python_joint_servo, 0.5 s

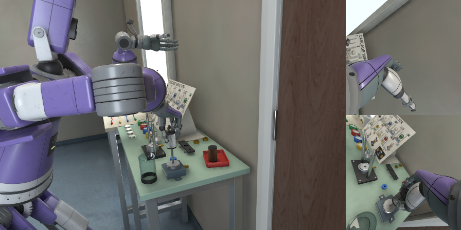R joints 125 28 -103 119 63 -52 53, 440 58 148, 0 0 -100, 64 76 0, 28, tips 15 24 124, 24 67 125, 6 68 125, -10 43 55. L joints 67 48 23 132 35 -98 123, 483 400 498, 94 -33 3, -32 -90 28, 96, tips 15 12 123, 21 -106 124, 4 -106 125, -13 -107 122. Torso joints 421. Base. Camera 442 -757 473, 1 96 -28, 100 -4 -8
right.servo_j([2.185, 0.488, -1.798, 2.076, 1.092, -0.914, 0.923])
right.gripper.move(0.028)
right.move_thumb(0.015, 0.024, 0.124)
right.move_index(0.024, 0.067, 0.125)
right.move_middle(0.006, 0.068, 0.125)
right.move_ring(-0.010, 0.043, 0.055)
left.servo_j([1.177, 0.838, 0.394, 2.301, 0.605, -1.703, 2.147])
left.gripper.move(0.096)
left.move_thumb(0.015, 0.012, 0.123)
left.move_index(0.021, -0.106, 0.124)
left.move_middle(0.004, -0.106, 0.125)
left.move_ring(-0.013, -0.107, 0.122)
torso.move(0.421)
base.move(0.000, 0.000, 0.000)

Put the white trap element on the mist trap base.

right.servo_j([2.110, 0.482, -1.826, 2.063, 0.990, -0.897, 0.949])
right.gripper.move(0.014)
right.move_thumb(0.016, 0.042, 0.120)
right.move_index(0.023, 0.059, 0.123)
right.move_middle(0.005, 0.059, 0.122)
